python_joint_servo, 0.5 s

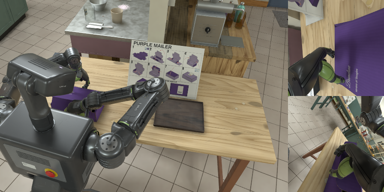R joints 98 18 -114 121 54 -28 22, 329 94 58, 24 13 -96, -14 99 10, 55, tips 14 12 124, 24 81 125, 7 82 125, -10 41 66, -21 39 60. L joints 70 32 -62 92 63 -101 1, 504 180 94, -22 47 -85, -63 60 50, 85, tips 15 2 125, 22 -100 125, 6 -96 125, -10 -40 66, -22 -39 60. Torso joints 363. Base. Camera -393 -429 1051, 69 17 -70, 28 -96 5
right.servo_j([1.707, 0.316, -1.996, 2.105, 0.939, -0.492, 0.386])
right.gripper.move(0.055)
right.move_thumb(0.014, 0.012, 0.124)
right.move_index(0.024, 0.081, 0.125)
right.move_middle(0.007, 0.082, 0.125)
right.move_ring(-0.010, 0.041, 0.066)
right.move_little(-0.021, 0.039, 0.060)
left.servo_j([1.229, 0.562, -1.083, 1.602, 1.099, -1.756, 0.020])
left.gripper.move(0.085)
left.move_thumb(0.015, 0.002, 0.125)
left.move_index(0.022, -0.100, 0.125)
left.move_middle(0.006, -0.096, 0.125)
left.move_ring(-0.010, -0.040, 0.066)
left.move_little(-0.022, -0.039, 0.060)
torso.move(0.363)
base.move(0.000, 0.000, 0.000)

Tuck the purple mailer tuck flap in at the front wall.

right.servo_j([1.863, 0.274, -2.076, 1.971, 1.688, -0.334, -0.097])
right.move_thumb(0.015, 0.012, 0.124)
right.move_middle(0.004, 0.082, 0.125)
right.move_ring(-0.010, 0.040, 0.066)
left.servo_j([1.233, 0.554, -1.085, 1.579, 1.114, -1.756, -0.015])
left.gripper.move(0.067)
left.move_index(0.027, -0.079, 0.127)
left.move_little(-0.021, -0.039, 0.060)
